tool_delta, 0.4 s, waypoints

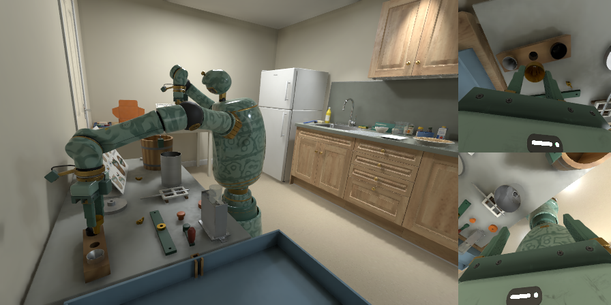R -262 117 1156, 0 100 0, -10 0 99, 110. L -362 353 532, 0 100 -1, -11 1 99, 38. Base. Camera 1232, 1 26 97, 100 -5 0

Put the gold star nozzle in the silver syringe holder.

R500500500500500500500 L383577429500500496495 B500500500
